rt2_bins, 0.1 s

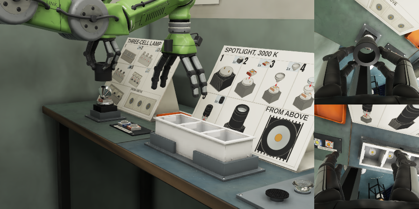R 503 -159 161, 4 3 -100, 17 -98 -3, 126, tips 18 -74 147, 18 74 147, -18 74 147, -18 -74 147. L 489 237 182, 0 0 -100, 45 -89 0, 50, tips 19 32 146, 18 -34 146, -18 -19 145, -18 18 144. Camera -249 -1058 346, 59 78 -20, 80 -60 1

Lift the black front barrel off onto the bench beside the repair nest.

0 128 128 128 128 128 128 0 128 128 128 128 128 128 128 128 128 128 128 128 122 143 124 128 127 118 184 128 128 128 128 128 128 128 128 128 128 128 128
